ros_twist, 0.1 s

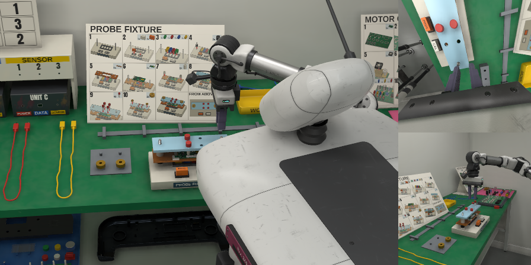R 699 -68 145, 0 0 -100, 97 -26 0, 22. Camera -642 568 1205, 74 -32 -60, -37 -93 3

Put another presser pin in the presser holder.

twist: {linear: {x: -0.029, y: 0.199, z: -0.004}, angular: {x: 0.00, y: 0.00, z: 0.00}}
gripper: {position: 0.022}
